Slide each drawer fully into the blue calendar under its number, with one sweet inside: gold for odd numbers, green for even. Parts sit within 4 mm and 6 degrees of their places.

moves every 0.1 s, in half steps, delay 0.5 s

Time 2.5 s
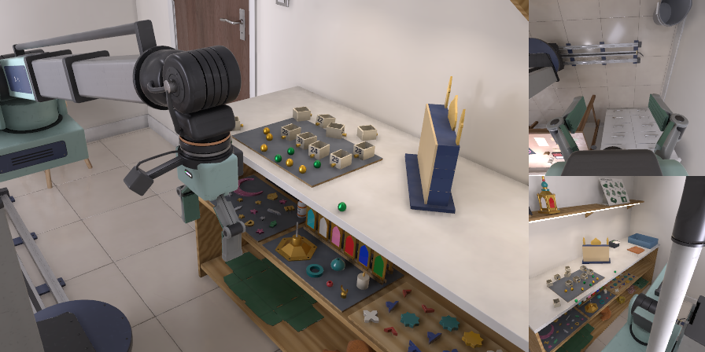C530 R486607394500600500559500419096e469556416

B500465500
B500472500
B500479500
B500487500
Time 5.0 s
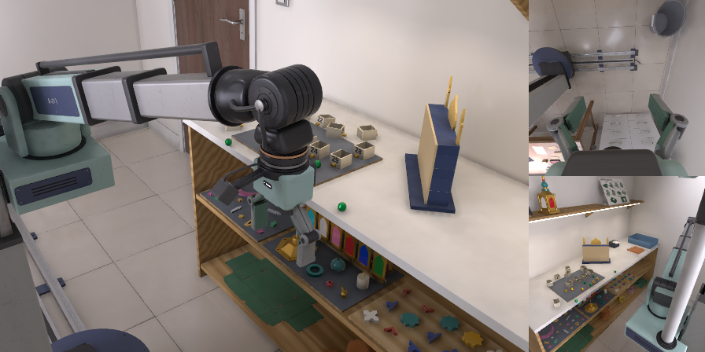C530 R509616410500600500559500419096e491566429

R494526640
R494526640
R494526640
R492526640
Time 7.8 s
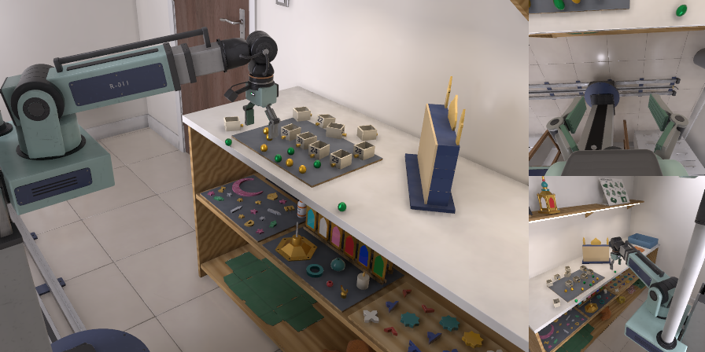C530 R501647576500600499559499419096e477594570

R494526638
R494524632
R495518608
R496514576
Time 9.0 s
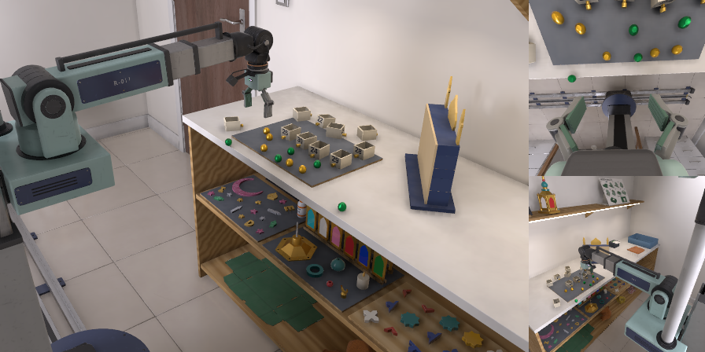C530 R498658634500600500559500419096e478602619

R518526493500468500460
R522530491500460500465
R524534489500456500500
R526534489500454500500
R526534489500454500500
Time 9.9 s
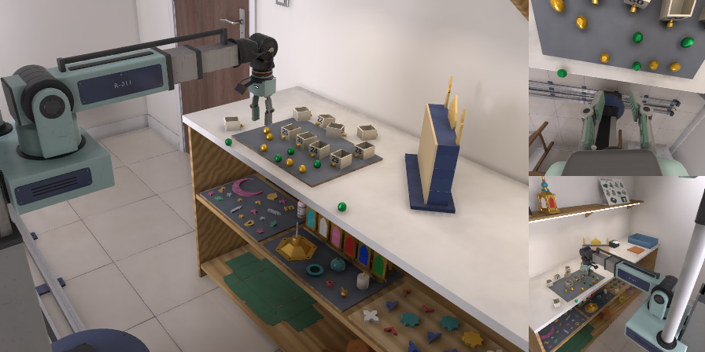C530 R502664632500600500579500438039e482608617

R526534489500454500500
R526534489500454500500
R524534489500456500500
R524532489500458498500
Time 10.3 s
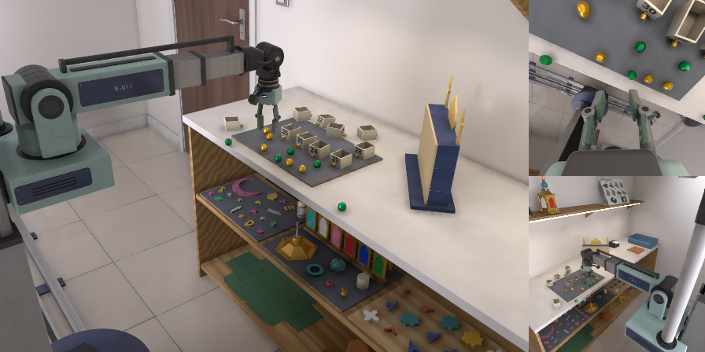C530 R506669630500600500591500459039e486612616

R518526491500466498500
R514518494500476500500
hold
hold
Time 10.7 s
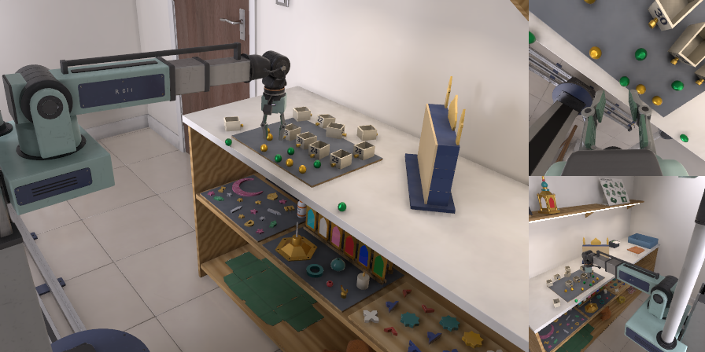C530 R511675628499600500599501485039e490617615

hold
hold
R500514500
R500528500
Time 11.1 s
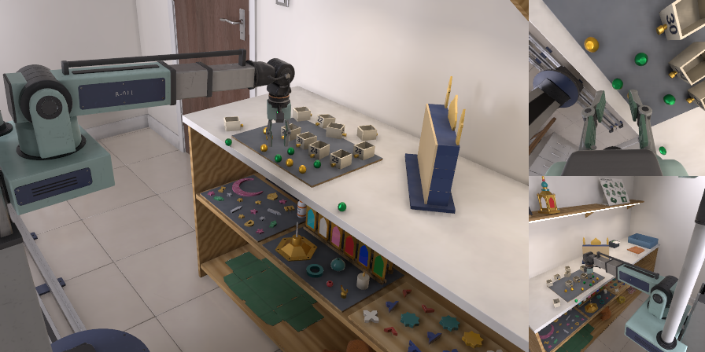C530 R514680627500600500600500507039e493621614

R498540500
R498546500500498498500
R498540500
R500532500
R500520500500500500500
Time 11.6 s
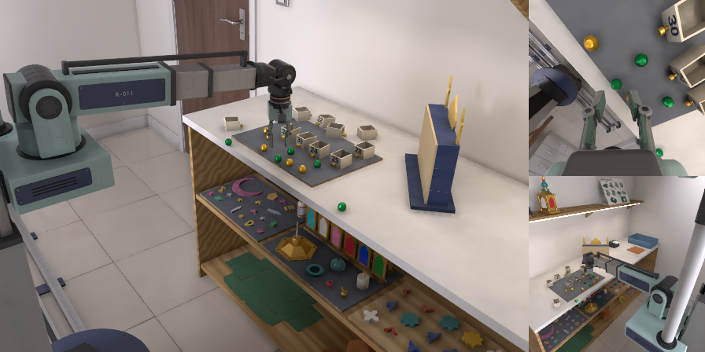C530 R515681627500600500600500509039e494622614

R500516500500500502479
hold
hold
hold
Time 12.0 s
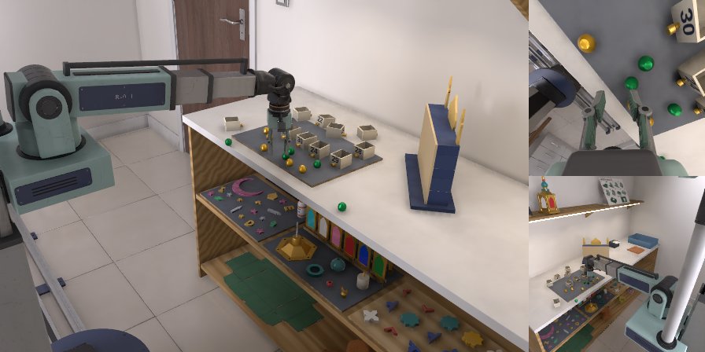C530 R514688627500600500600500509039e493628614

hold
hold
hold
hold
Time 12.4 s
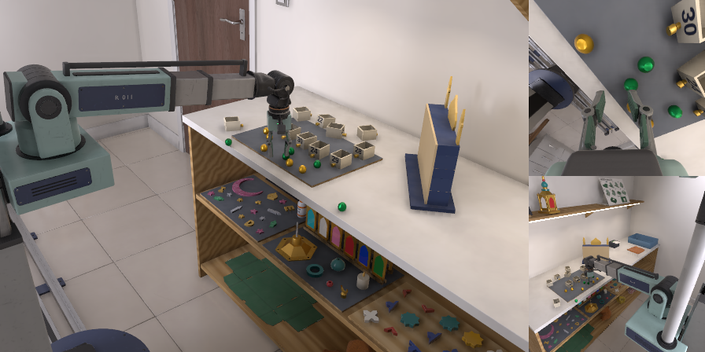C530 R515689627502600501600498509039e493629614

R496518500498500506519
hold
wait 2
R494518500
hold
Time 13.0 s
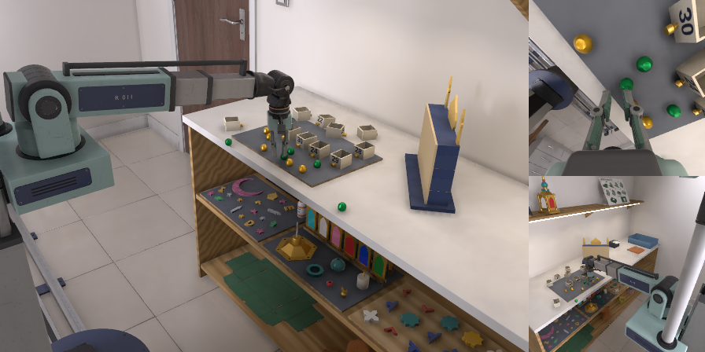C530 R515689627502600501600498509019e493629613

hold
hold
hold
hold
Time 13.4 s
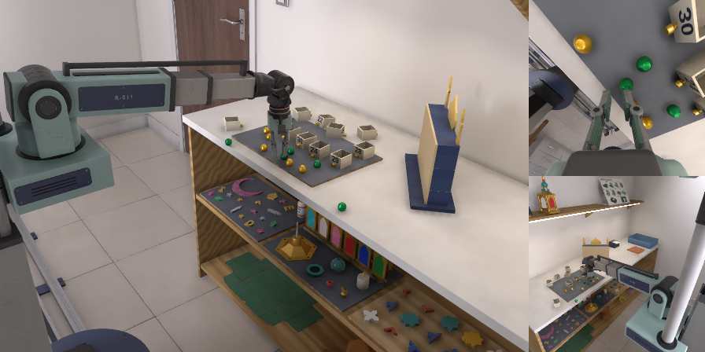C530 R515689627502600501600498509019e493629613

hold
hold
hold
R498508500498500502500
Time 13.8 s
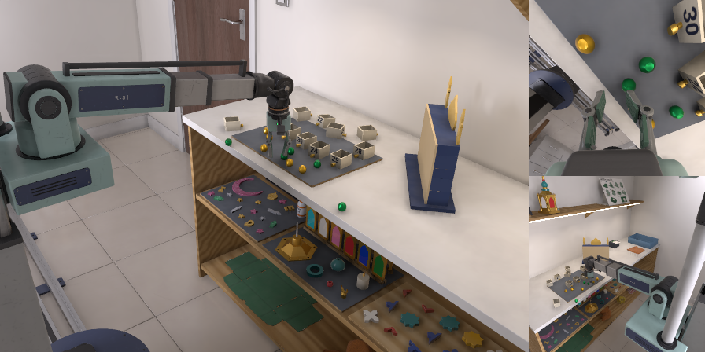C530 R515689627502600501600498509038e493629613

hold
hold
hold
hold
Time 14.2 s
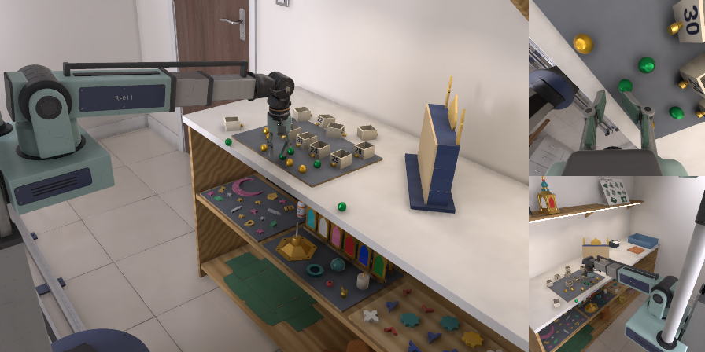C530 R515690627501600501600499509036e493630613

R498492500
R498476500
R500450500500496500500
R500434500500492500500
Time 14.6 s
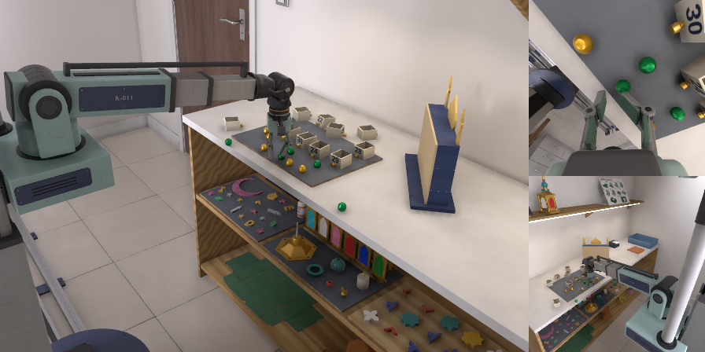C530 R515690627501600500600499509036e493630614

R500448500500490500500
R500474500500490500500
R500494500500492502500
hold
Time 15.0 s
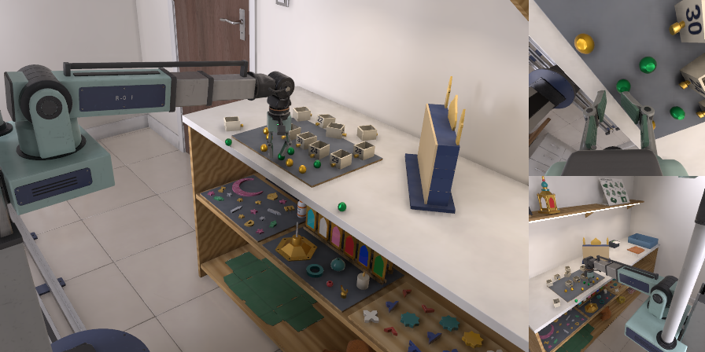C530 R515688627500600500600500509036e493627614

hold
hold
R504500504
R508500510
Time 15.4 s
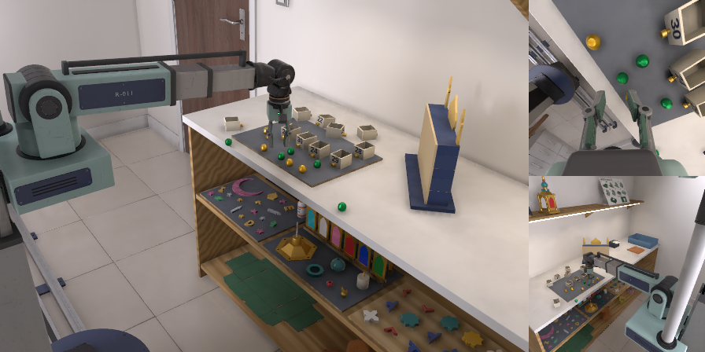C530 R514680627500600500599500515038e493621614

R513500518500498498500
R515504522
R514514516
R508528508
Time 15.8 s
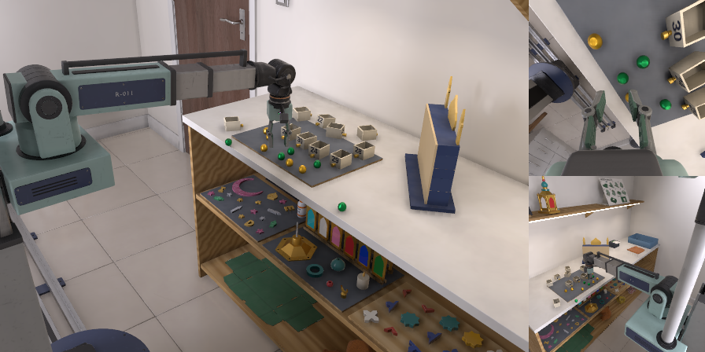C530 R515680627500600500599500516038e493621614

R502540502
R500546502
R500542500
R500532500
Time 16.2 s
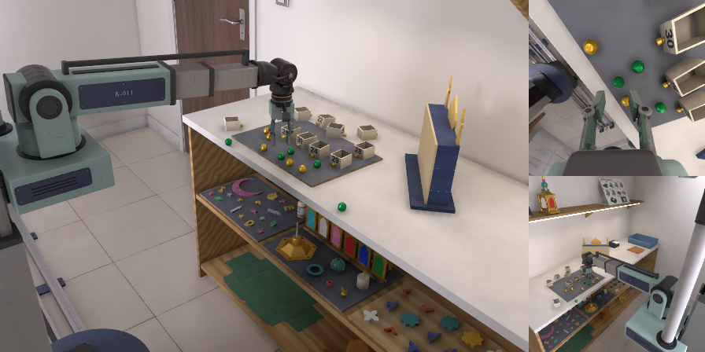C530 R517681630500600500599500517038e495622616

R500522500
hold
R500504500
hold
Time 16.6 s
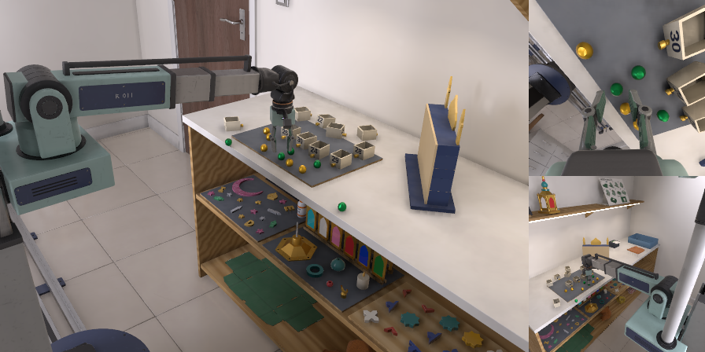C530 R517687630500600500599500517038e496627617

R500500500500500500480
hold
hold
hold
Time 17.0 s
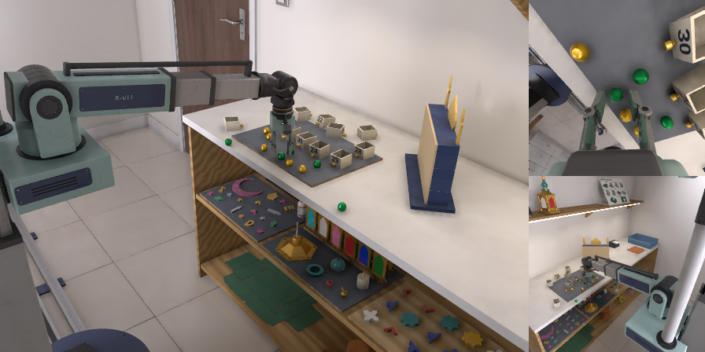C530 R517691630501600500599499517038e496630617

hold
hold
hold
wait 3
R500500500500500500496
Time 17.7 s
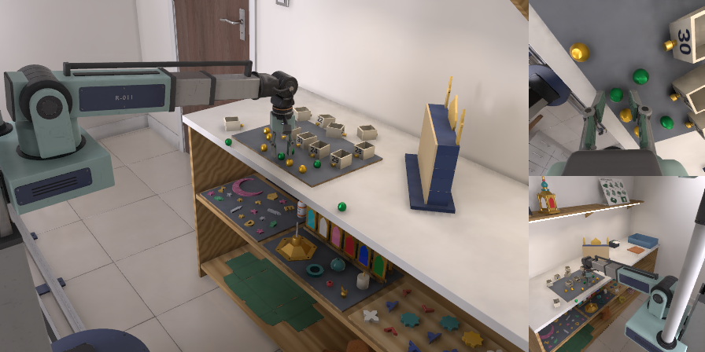C530 R517691630500600500599499517037e496630617

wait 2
R500484500
R504466504500498500500
R517440521500490500500
R535426541500480502500
R558440568500470502500
R573464586500462500500
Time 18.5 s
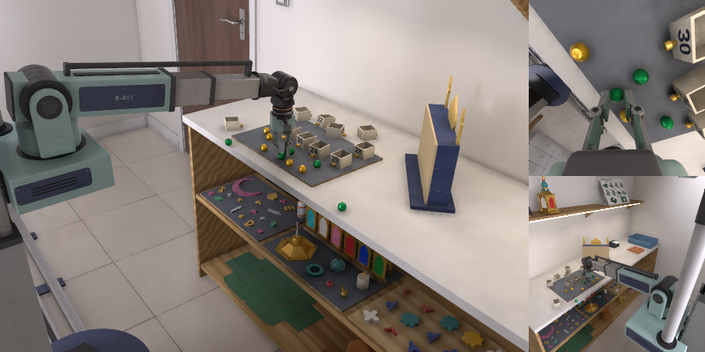C530 R517691630501600500599499517022e496630617

R583486597500458500500
R583498597500456500500
R568500578500464500500
R548502558500474500500
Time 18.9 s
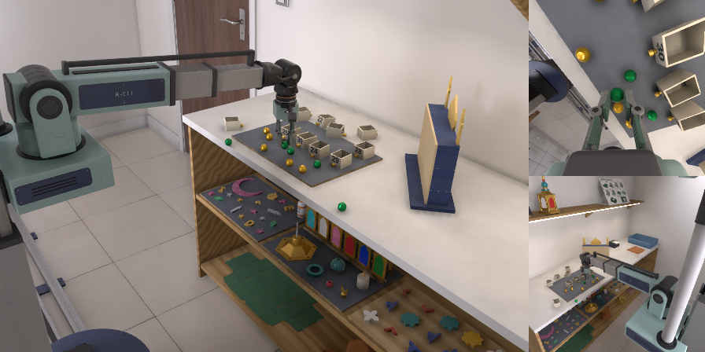C530 R522680636500600500596500526022e501621623

R525500531
hold
hold
hold
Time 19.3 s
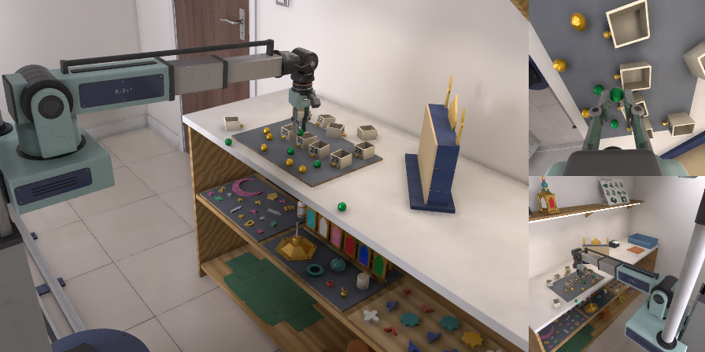C530 R535678650500600500588500547022e513619635

R500514500
R502528502
R502542502
R500546502
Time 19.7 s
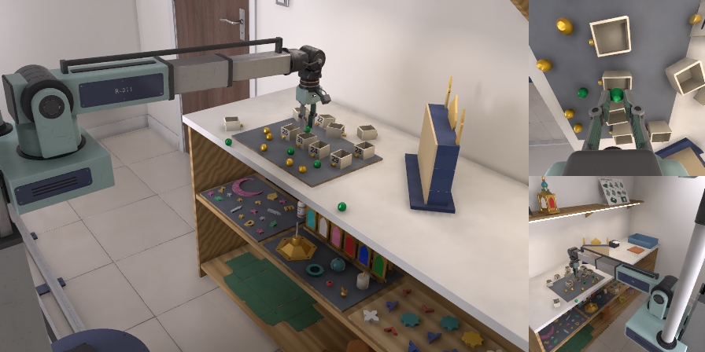C530 R539678656500600500584500554022e519620642

R500542500
R500532500
R500522500
R500514500
hold
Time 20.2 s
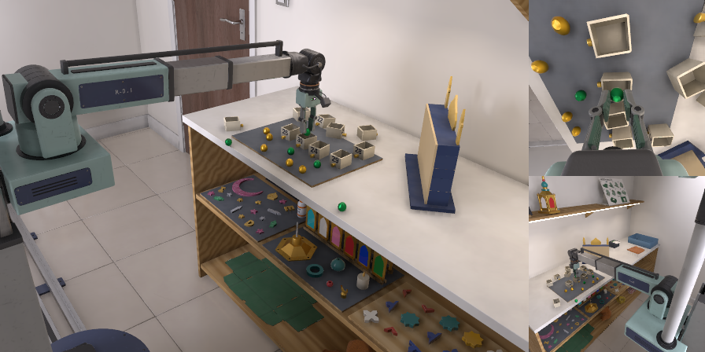C530 R540683656500600500584500554022e519625642

R500502500500500500510
R500500500500500500504
R500500500500500500497
hold
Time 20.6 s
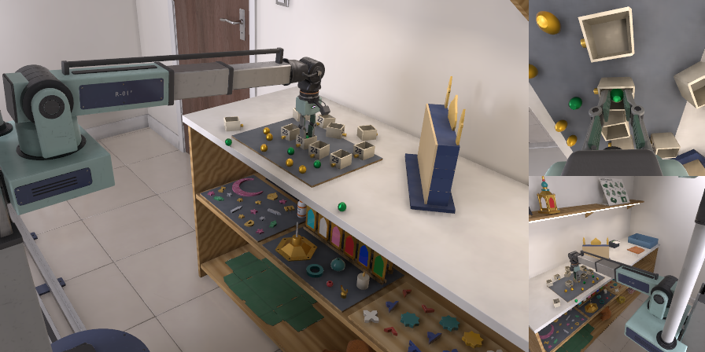C530 R539688656500600500584500554022e519629642

hold
R500500500500500500509
hold
hold
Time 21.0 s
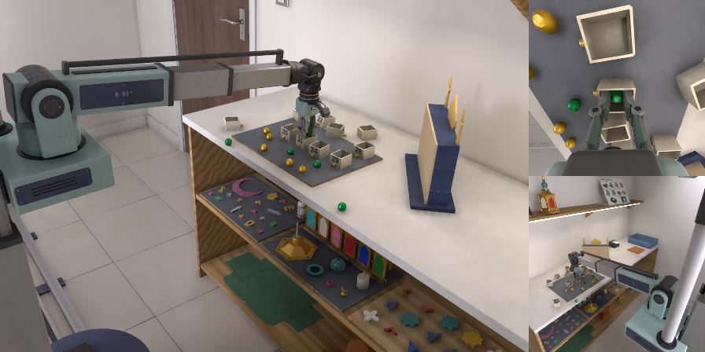C530 R539689656500600500584500554022e519629642

hold
hold
hold
R500498500500500500510
R500498500500500500504
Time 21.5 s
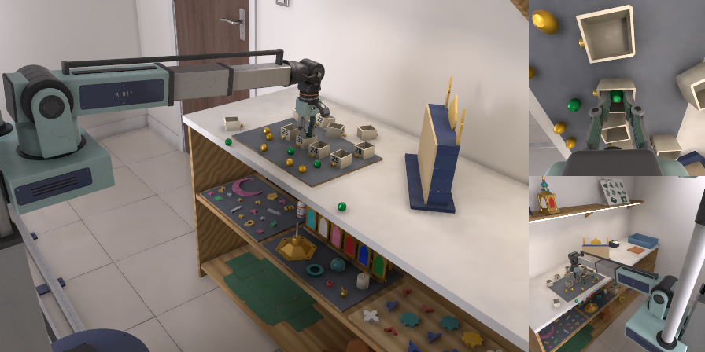C530 R539689656500600500584500554022e519629642

hold
hold
R500500500500500500490
hold
hold
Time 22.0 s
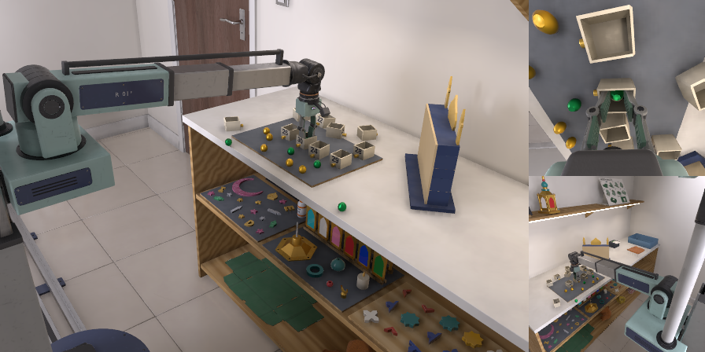C530 R539689656500600500584500554029e519629642

hold
hold
hold
R498486500
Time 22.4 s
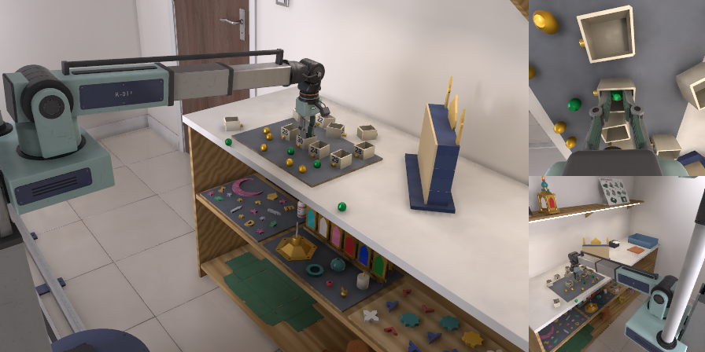C530 R539689656500600500584500554021e519629642

R494468502
R470450509500496500500
R443444518500492500500
R411460529500490500500
R391480537500488500517
R383500540500488500500
R387506539500486500500
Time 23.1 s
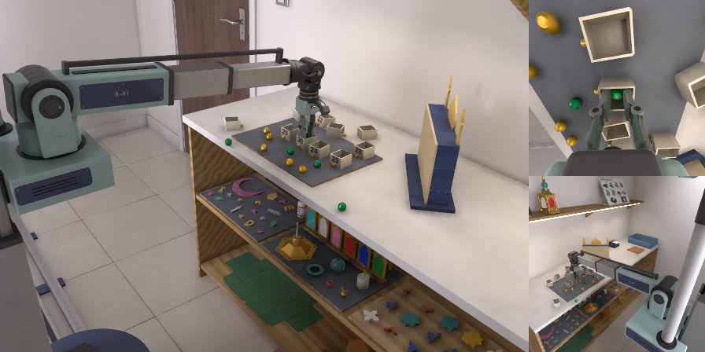C530 R539687656500600500584500554021e519627642

R409506531500490500500
R433504522500492500500
R464504513
hold
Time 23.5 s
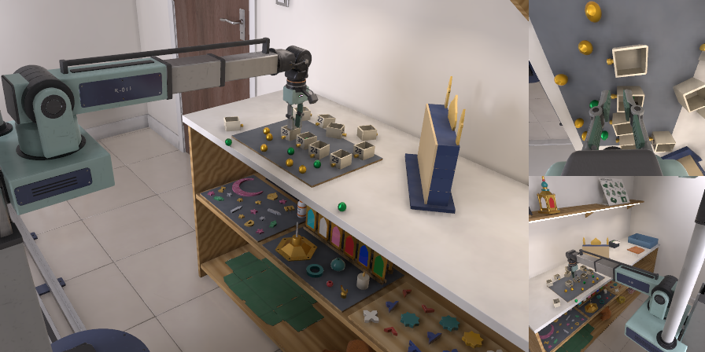C530 R526679661500600500581500558021e507621645

hold
hold
R500512500
R500526500
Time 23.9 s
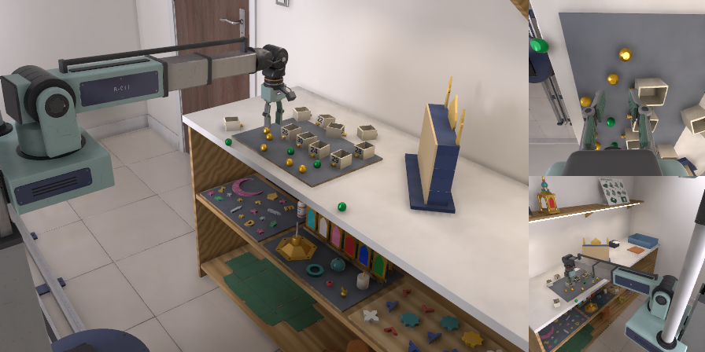C530 R510680666500600500577500564038e491621650

R500540500
R500546500
R500542500
R500534500
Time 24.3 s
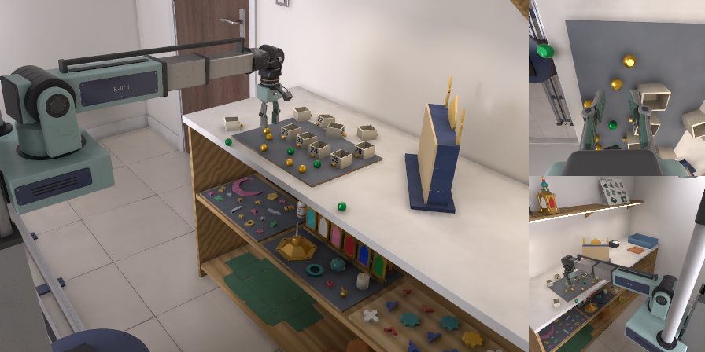C530 R508680667500600500577500564038e489622650

R500520500
hold
R500504500
hold
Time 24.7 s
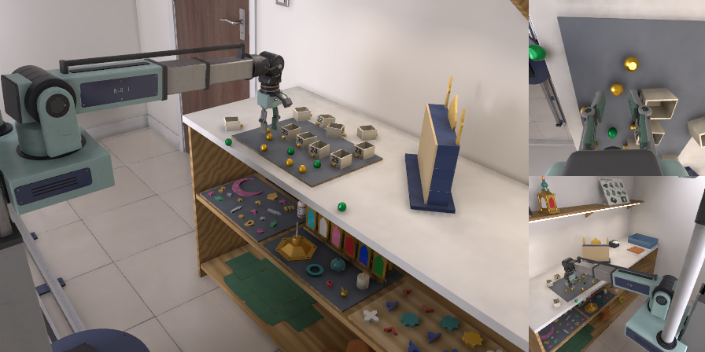C530 R508688667500600500577500564038e489628650

R500502500500500500480
hold
hold
hold
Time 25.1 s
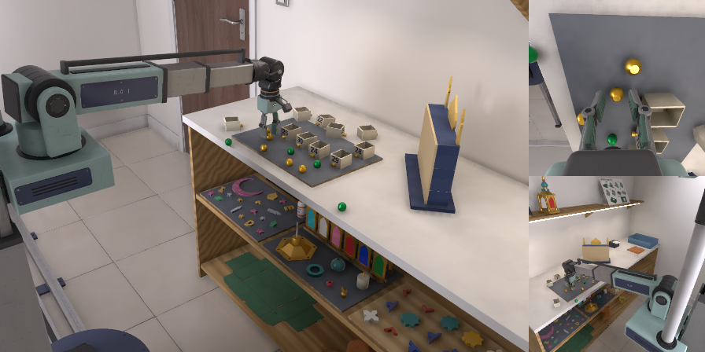C530 R508691667500600500577500564038e489631650

hold
R500500500500500500496
hold
hold
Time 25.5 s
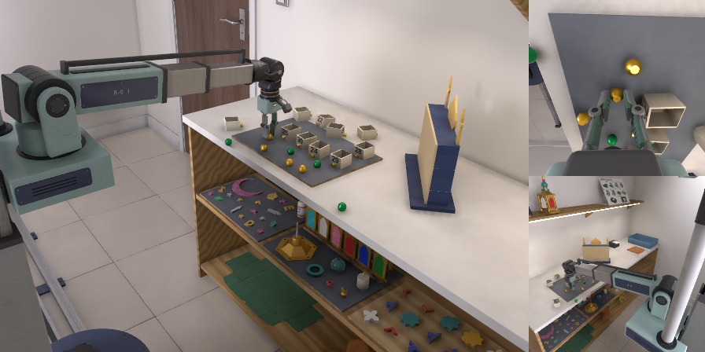C530 R508691667500600500577500564022e489631650

R500484500
R504466502
R522442507
R546428515
R575438524
R593462531
R587484527
R565496520
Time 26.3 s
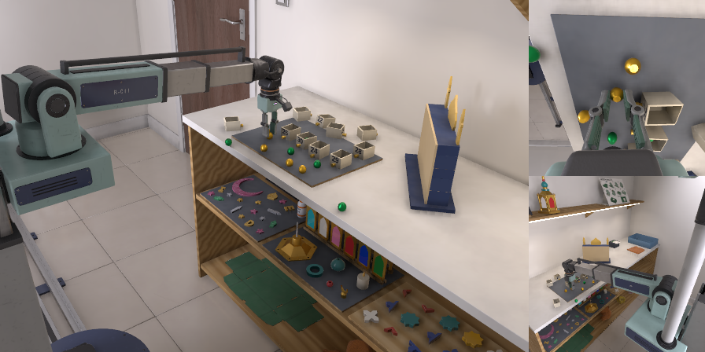C530 R508689667500600500577500564022e490629650

R536500511502502500500
hold
hold
hold
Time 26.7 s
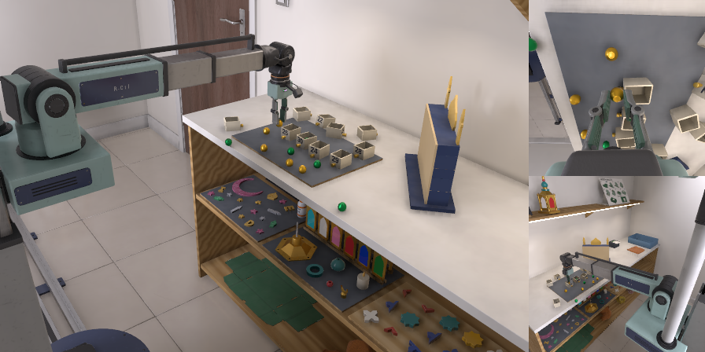C530 R518678671500600500577500564022e500620654

hold
R500514500
R500528500
R500542500
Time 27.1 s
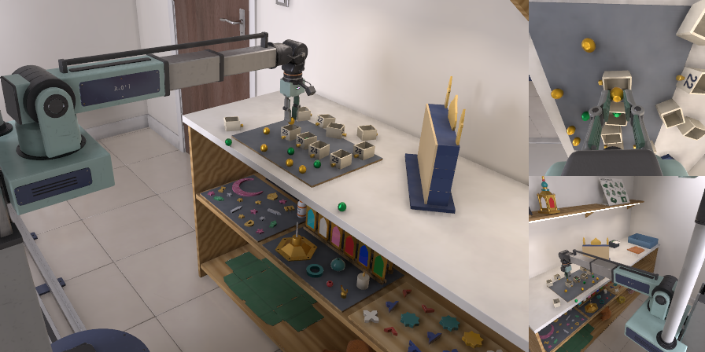C530 R527678673500600500577500564022e508620657

R500546500
R500540500
R500532500
R500522500
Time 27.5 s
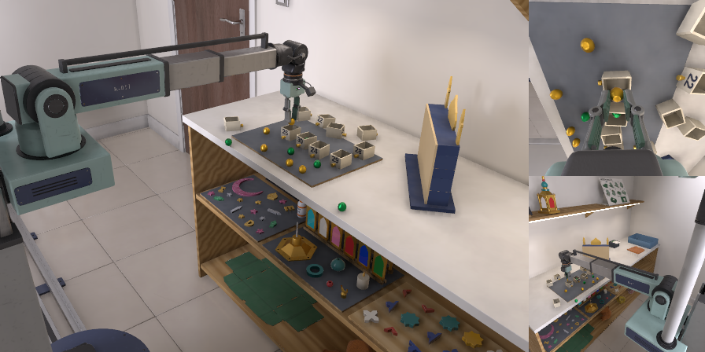C530 R527680673500600501577500564022e508621657

R500514500
hold
R500502500500500500510
R500500500500500500504
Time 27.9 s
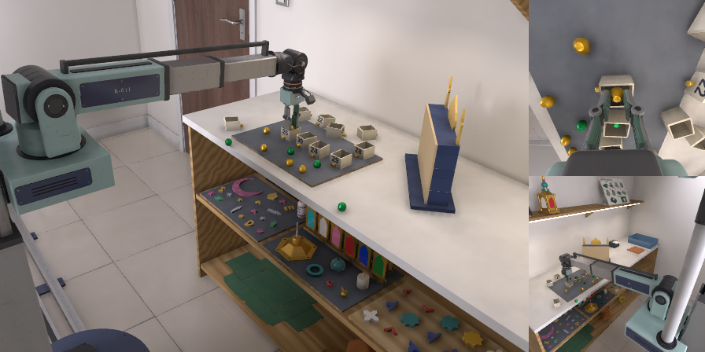C530 R527686673500600501577500564022e508626657

hold
hold
R500500500500500500494
hold
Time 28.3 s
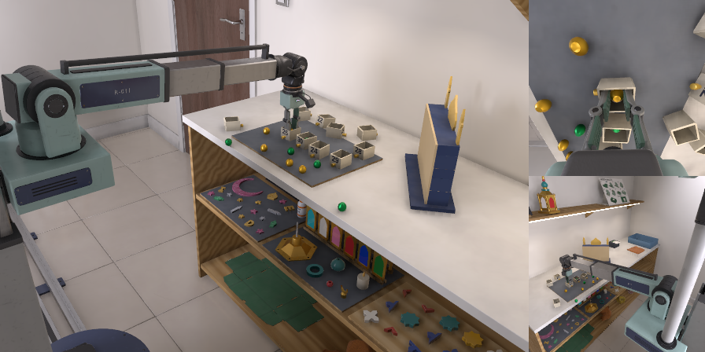C530 R527689673500600501577500564022e508629657

hold
hold
R500484500
R500468494
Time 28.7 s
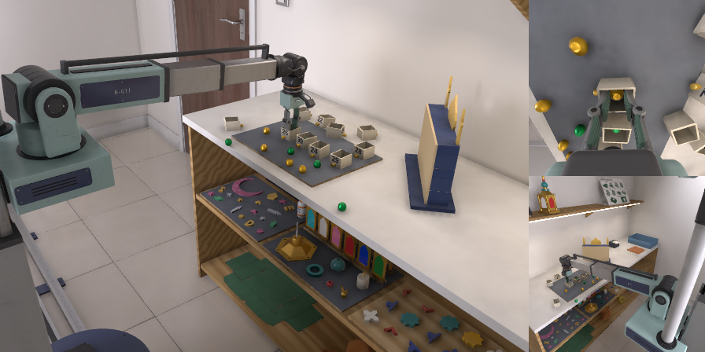C530 R527689673500600501577500564020e508629657

R499450470500496500500
R496444438498494500500
R495458406500492500500
R494480386500490500518
R494500378500488500500
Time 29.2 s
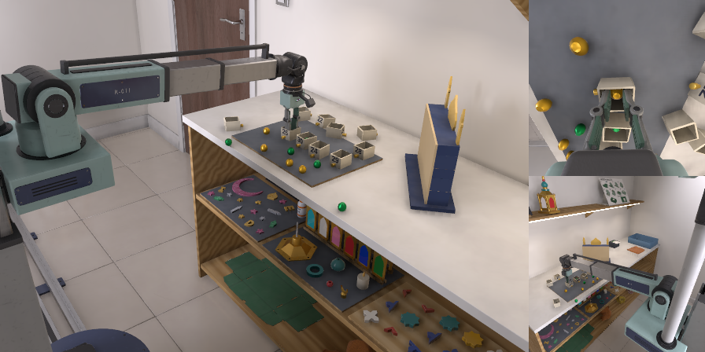C530 R527687673500600501577500564020e508629657

R494508380500488500500
R495506402
R496504430498494500500
R497502464
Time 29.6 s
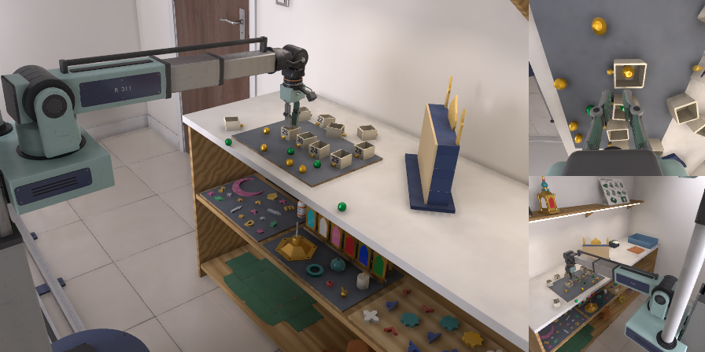C530 R526679662500600500575500566020e507621649

R498502484
hold
R500500500500500500500
hold
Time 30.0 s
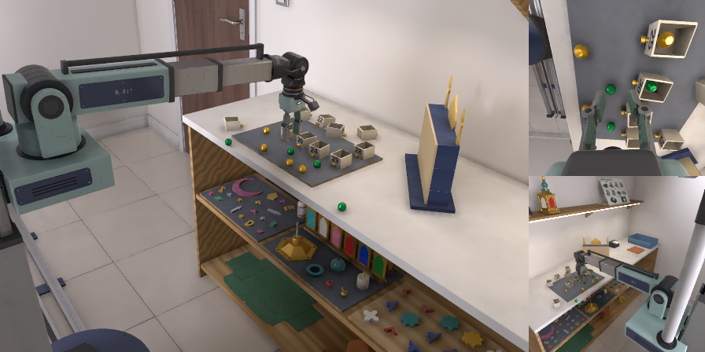C530 R525680642500600501570500571038e505621628

hold
R500500500
R500502500
R500514500
R500526500
R500540500
R500546500
R500542500
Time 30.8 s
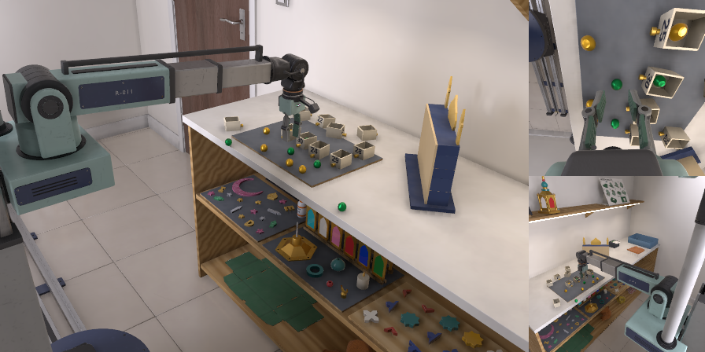C530 R525680640500600500570500571038e504621626

R500532500
R500520500
R500512500
hold
